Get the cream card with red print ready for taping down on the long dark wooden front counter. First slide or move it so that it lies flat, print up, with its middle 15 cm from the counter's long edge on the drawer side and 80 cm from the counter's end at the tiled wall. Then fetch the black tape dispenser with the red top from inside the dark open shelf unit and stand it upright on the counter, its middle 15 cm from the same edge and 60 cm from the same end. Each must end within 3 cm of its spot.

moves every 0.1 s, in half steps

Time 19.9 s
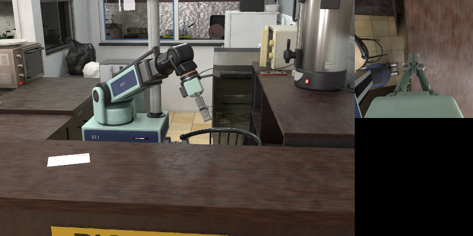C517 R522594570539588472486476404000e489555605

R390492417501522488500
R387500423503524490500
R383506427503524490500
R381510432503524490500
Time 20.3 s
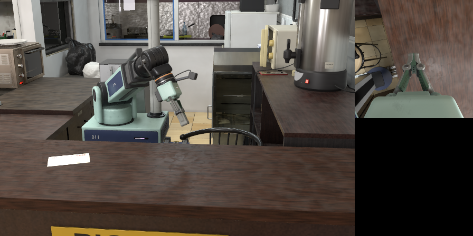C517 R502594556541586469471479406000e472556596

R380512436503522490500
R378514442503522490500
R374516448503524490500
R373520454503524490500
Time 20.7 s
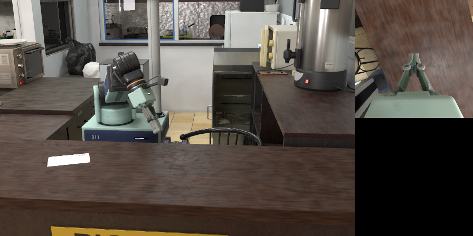C517 R481597546542583465458484411000e454559589

R371522460503524490500
R369522464503524490500
R368522470503524490500
R368522476501524488500
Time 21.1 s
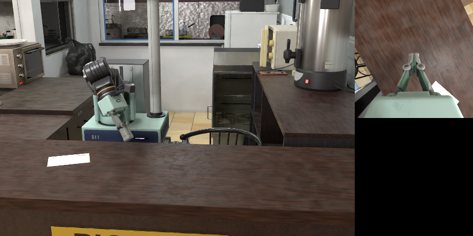C517 R461600541543582461446489417000e435563586

R366522481501524488500
R367520487501524488500
R365522493501526488500
R368522501499526488500
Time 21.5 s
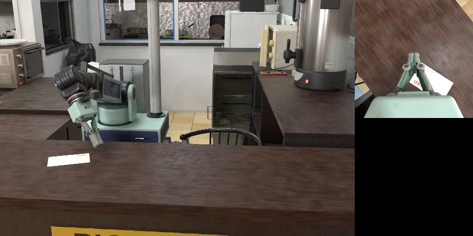C517 R435604538543578455432495426000e416567587

R372520504499524488500
R386518509499522490500
R402514510499518490500
R432510508500514494500
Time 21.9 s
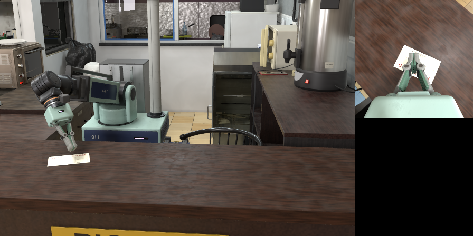C517 R415607539543575449424500435000e400572591

R462506504
hold
hold
hold
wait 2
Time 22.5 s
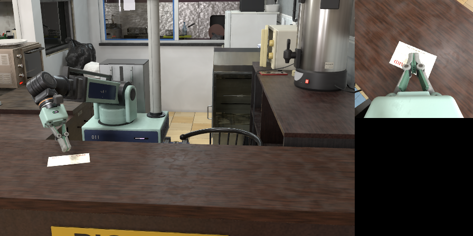C517 R412608540542574448422500437000e396573592

R502504502
R502510502
R502512502
R502514500
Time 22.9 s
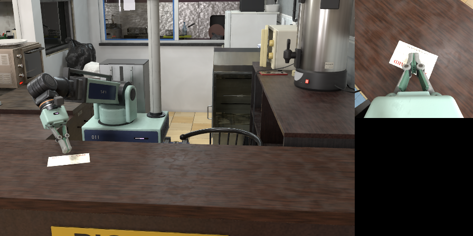C517 R413609540542575448422500437000e397574592

R502514500
R502514500
R502512500
R500512500
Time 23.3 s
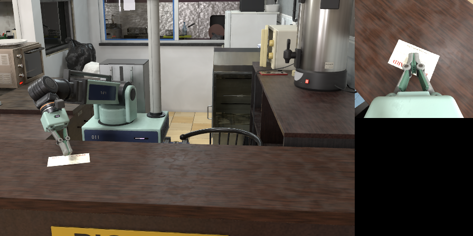C517 R413612540542574448422500437000e397575592

R500514500
R500514500
R500514502
R500514502
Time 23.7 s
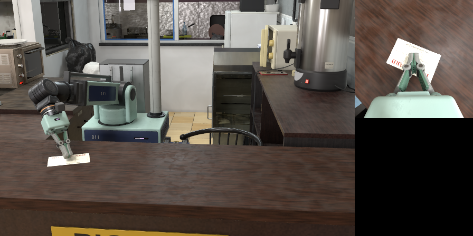C517 R413614540542574448422500437000e397577592

R500514500
R500514500
R500500500
hold
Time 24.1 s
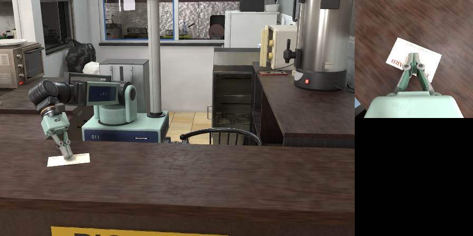C517 R413615540542574448422500437000e397578593

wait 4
R500502500
R500506500
R500508500
R500510500500500500500
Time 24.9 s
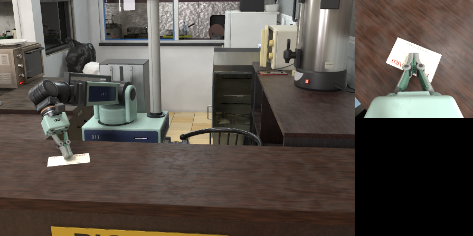C517 R413615540542574448422500437000e397578593

R508512499
R522512499
R544512497
R568512498
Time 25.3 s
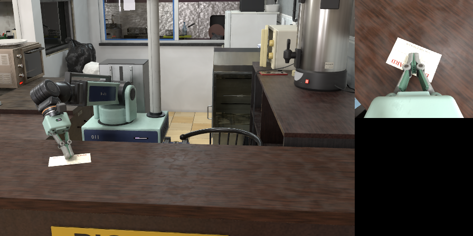C517 R415615540542574447422499438000e399578593

R586512496
R596512498
R604512497
R608512497
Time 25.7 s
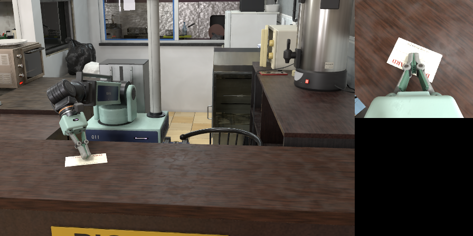C517 R427615540541574447422499438000e411578594

R610510495
R610510495
R610510495
R608510497
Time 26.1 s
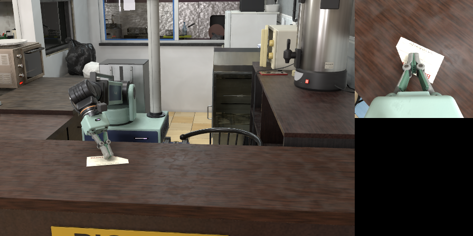C517 R447615540541574447422499438000e425578594

R608510497
R608510497
R608512497
R608512497
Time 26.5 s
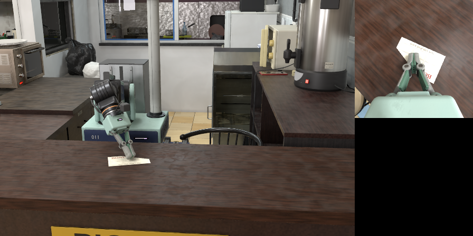C517 R464615539541574447422499438000e438578593

R608512495
R610512495
R608512497
R606512495
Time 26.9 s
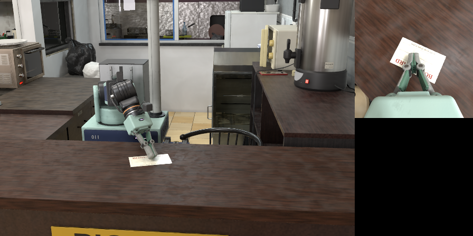C517 R482615539541574447422499438000e452578592

R596512496
R582512497
R562512498
R540512497
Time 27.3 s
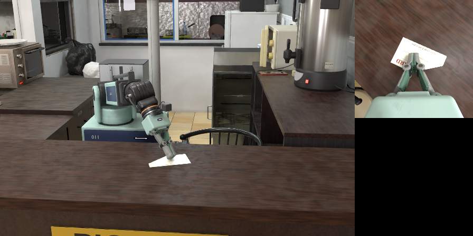C517 R495615539541574447422499437000e463578591

hold
hold
hold
hold
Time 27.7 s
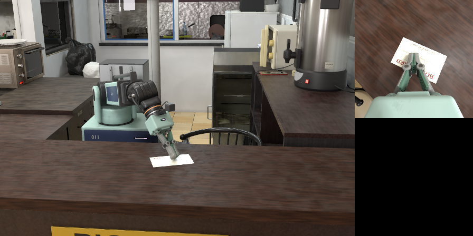C517 R497615539542574447422499437000e464578591

R506482500
R510462501500498500510
R515434509498496498511
R519422521498494498536
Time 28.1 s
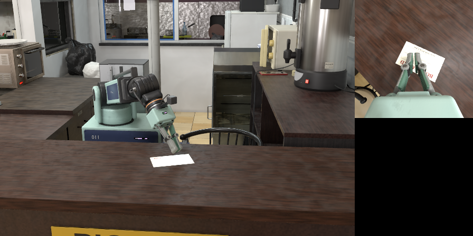C517 R499607540543574448423499436013e465574591

R532418532498490496500
R541422541496488496539
R543432545496486494500
R541444541496486494500
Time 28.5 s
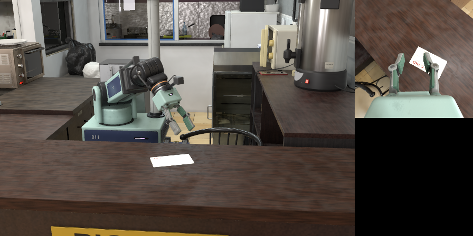C517 R504596546547572449427500432047e468564596

R528464526
hold
hold
R500500500
hold
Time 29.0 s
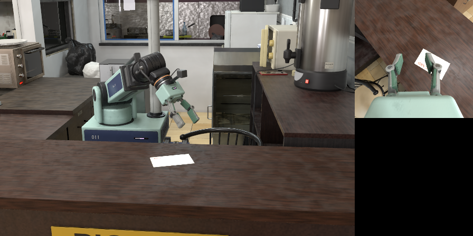C517 R508591549550571450430500429055e469561598

hold
B498500500
B492500501
B483500502
B473500502
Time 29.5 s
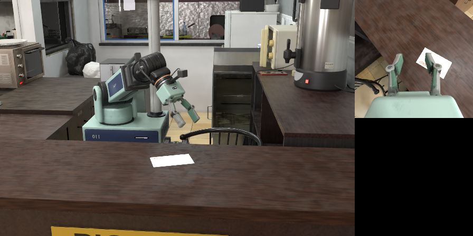C517 R508591552551571451430500429055e470561602

B465500503
B457500504
B450500504
B445501504
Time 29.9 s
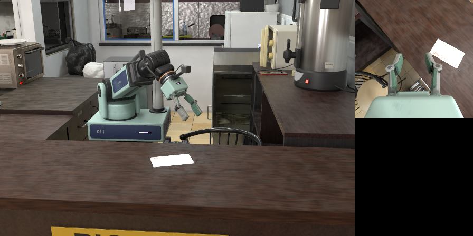C517 R512591572551571451431500428055e473561620

B440501505
B436501506
B433502506
B432502506
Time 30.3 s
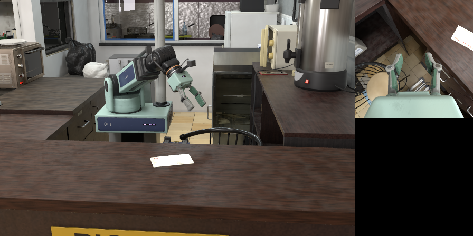C517 R517591601552571452432500427055e477561649

B432502506
B433502506
B435502506
B438503506
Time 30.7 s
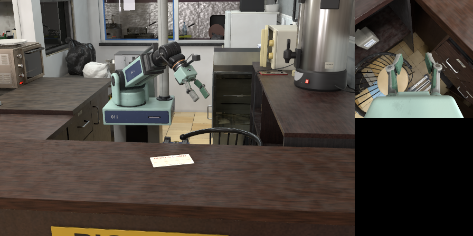C517 R523591632553571453433500426055e482561679

B443503505
B448502504
B455503504
B462503504
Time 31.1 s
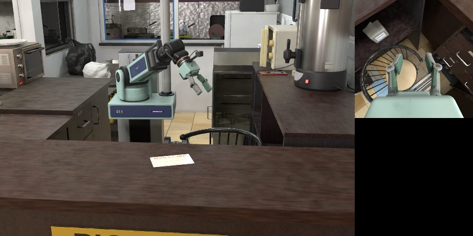C517 R527591657553570453434500425055e486561703

B470501503
B479501502
B488501501
hold
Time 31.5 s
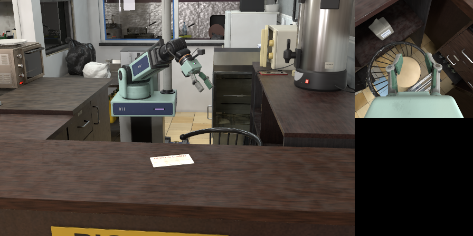C517 R529591667554570454435500424055e488561714

hold
hold
hold
hold
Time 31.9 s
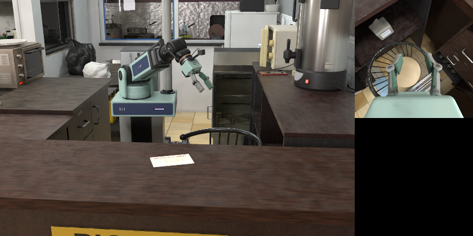C517 R530591667554571454435500424055e488561714

hold
hold
R521506513500496500503
R542514525500492498509
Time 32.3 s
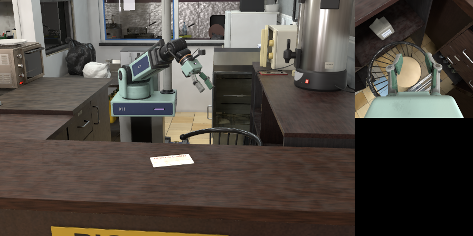C517 R530591668554571454435500424055e488561714

R565522542498488498500
R576528553498486498515
R586532565498482498500
R593536572500480496507
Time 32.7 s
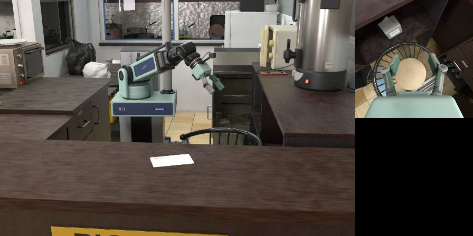C517 R543596676558570458441500419070e496565719

R595536580500478496500
R596538586500478496507
R594542588498480496500
R590544590498480496507
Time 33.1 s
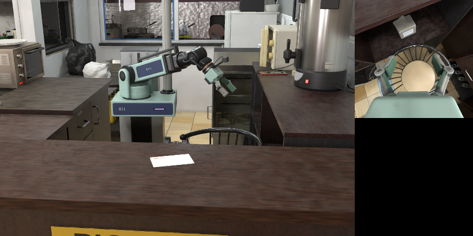C517 R561603692565568466453500412087e506571728

R586546593500480496500
R582546595500478496504
R580550597500478496500
R577552599500480496500
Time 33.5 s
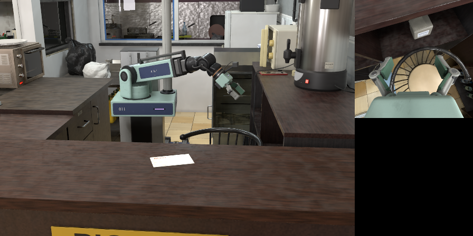C517 R576612709570566473464500407096e515579737

R573554600500480494500
R569556602500480494500
R565560602500480494500
R561562602500482496500
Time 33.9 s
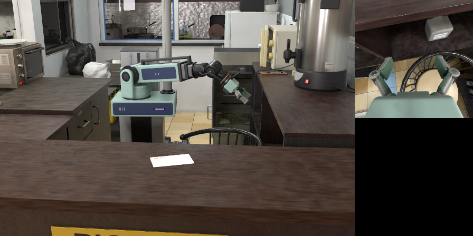C517 R588622726575564481475500403096e523587748

R557564605500482496500
R551566605500482496500
R547570605500482494500
R541572606500482494500
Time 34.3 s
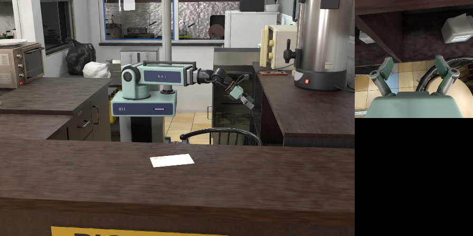C517 R597634744578561488485500401096e529598759

R535572608500484494500
R531572608500484496500
R525572611500482496500
R521572611502482496500
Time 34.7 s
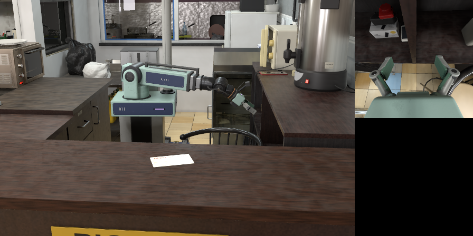C517 R602646763581559496495500400096e532609771

R513572611502482494500
R511570612502484494500
R527560602499486490500
R552544587501488486500
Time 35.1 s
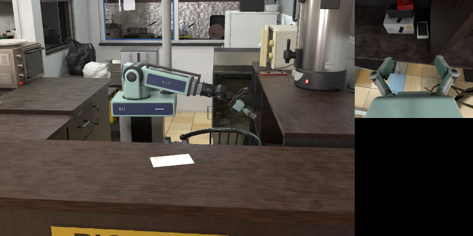C517 R606658782584555503504500400096e533620782

R582522559501492482500
R603502535501496480500
R611492517501498482500
R613494509501498488500
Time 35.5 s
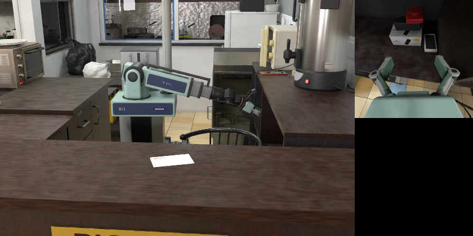C517 R623659788589545506506500400096e546627787

R612496503
R612498503
R610498503
R609498505
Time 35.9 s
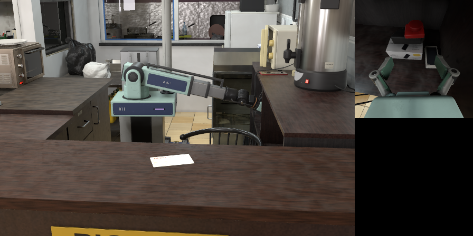C517 R640658789590544506507500400096e565628787

R599498506
R584496505
R554496502
R526498500
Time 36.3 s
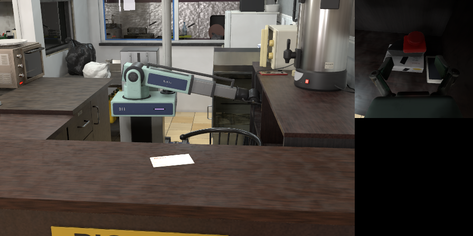C517 R656658790589544506507500400096e580628787

hold
hold
R520504501
R542508503
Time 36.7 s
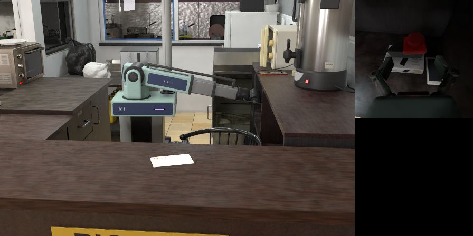C517 R658658790590544506507500400096e582628787

R565512506
R573514507
R569512508
R561512506500500498500
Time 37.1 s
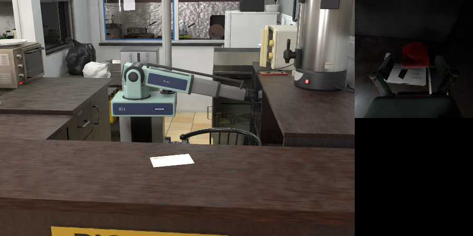C517 R670660791590544506507500400096e593630788

R546508503
R532506502
R518502501
R508502501
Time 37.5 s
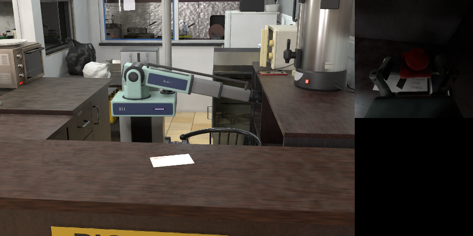C517 R675661791590543506507500400096e600632789

hold
R500500500500500500460
R500500500500500500460
R500500500500500500460
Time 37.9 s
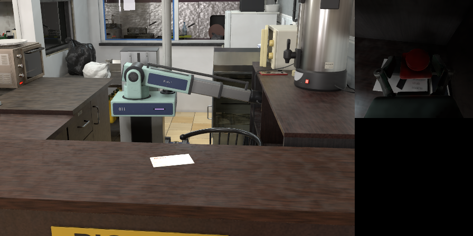C517 R676661791590543506507500400075e600632789

R500500500500500500460
R500502500500500500490
R500502500500500502490
R500498500500500502490
